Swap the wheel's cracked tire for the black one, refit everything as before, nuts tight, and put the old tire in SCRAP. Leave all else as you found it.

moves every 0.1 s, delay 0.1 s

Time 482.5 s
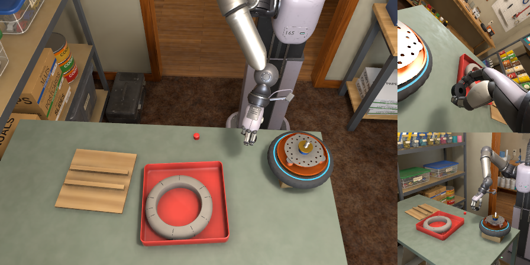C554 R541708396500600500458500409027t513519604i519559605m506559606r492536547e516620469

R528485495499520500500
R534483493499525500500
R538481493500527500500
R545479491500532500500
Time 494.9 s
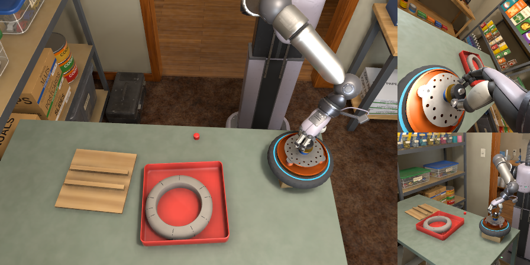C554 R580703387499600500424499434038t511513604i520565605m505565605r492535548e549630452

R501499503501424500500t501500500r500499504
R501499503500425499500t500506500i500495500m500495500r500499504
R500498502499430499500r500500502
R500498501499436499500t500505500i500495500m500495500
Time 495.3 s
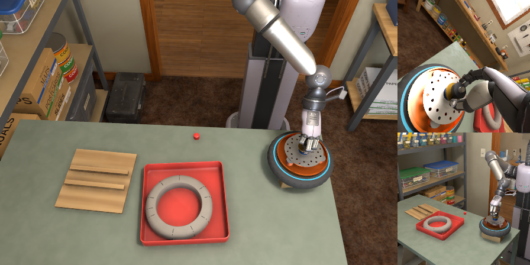C554 R581703388499600501497501400038t512514604i520564605m505564605r492533554e530627456

R500498500498452499500t500504500i500499500m500499500e463534499
R501499500498471500500t500504500m500500499
R501499501499499500500t500501500i499498500m500498500
R501499501500525501500t501507499i499494499m500494499r500500499
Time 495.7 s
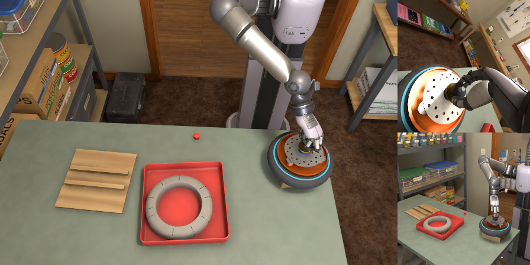C554 R580703387500600500552500415030t513519604i520562606m505562605r492534555e517636457

R502499501500546500500t501514496i499490498m500491497r500500497
R502499501500561500500t502518494i499489497m500489496
R501499501499570500500t502517495
R500499501498575501500t503518495i499490498m500489497r500500498
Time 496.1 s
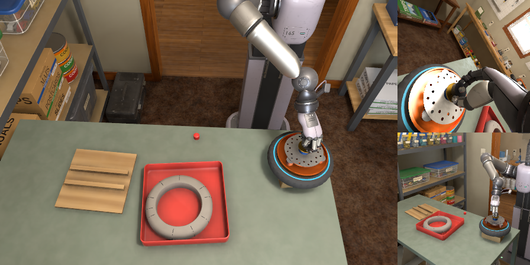C554 R581703387500600501519501402027t512521604i520560605m505560605r492534553e524630457

R500498500498577501500r500500498
R500498500498577501500r500500498
R501499500499577501500
R501499500499576501500t503520494m499491497r500500498
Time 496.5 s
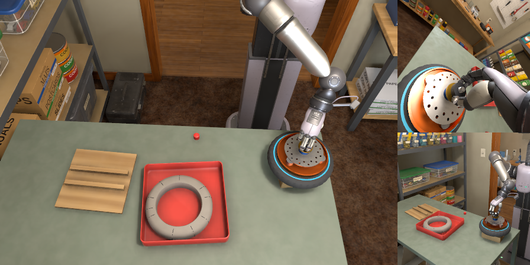C554 R581703387501600500441501419026t512520604i521559605m506559605r492534551e543627454

R501499501500566501500t502511498i499496499m500495499r500500499
R501499501500546500500t501501500i500501500m500499500r500500501
R500499501500515500500t501499500i500502500m501501500
R500499501500479500500t501498500i500503500m500502500
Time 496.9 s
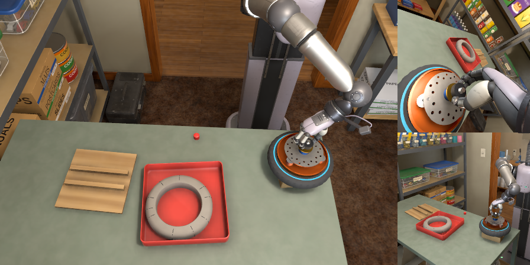C554 R581703387500600500402500479028t511519604i521559605m505560606r492534550e559638449

R500499502500451500500t501497500i500504500m500503500
R500499502500434500500t501496500i500505500m500505500r500500501
R500499503500426500500t500496500r500500503
R501499503500424500500i499502500r500500503
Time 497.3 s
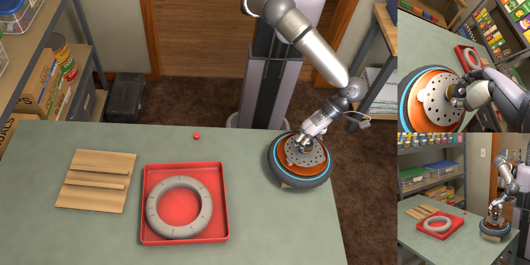C554 R581703387500600500415500447036t512515604i521563605m506563606r492534551e552632451

R501499503500423500500t500499500r500500503
R501499503500424500500
R501499503500426500500t501506500i500495500m500494500r500500502
R501498502499432499500
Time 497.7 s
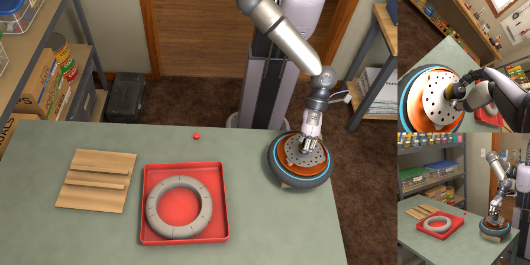C554 R581703387500600501482501402040t512513604i520565605m506566606r492534554e533627456

R500498500499440499500i500495500m500494500
R500498499499456499500t500504500i499500500m500500499
Rt500501500i500499500m500498499
R502499502499502500500t500507498i500496499m500495498r500500499
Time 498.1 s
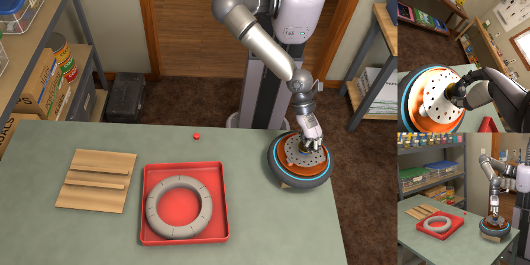C554 R580703387500600501547501412031t513518605i520562606m505561606r492534556e518635457

R502499502499527501500t501513497i499492499m500492498r500500497
R502499502500548501500t501510498i499494499m500493498
R502499501500562500500t502511498i499494499m499492498r500500497
R501499501499570500500t502513497i499493499r500500498
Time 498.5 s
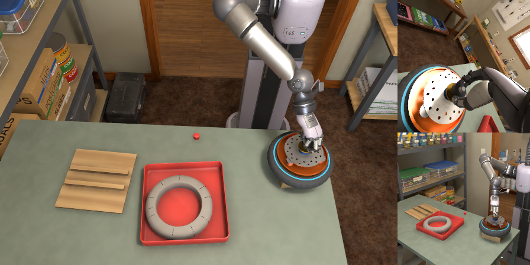C554 R580703387500600501534501406028t512520604i520561605m506561605r492534553e521632457

R501499500498575501500t503515496i499492498m500491497r500500498
R501499500498577501500t503517495i499491498m500490497r500500498
R501499500498578501500r500500498
R501499500499578501500i499492498r500500498
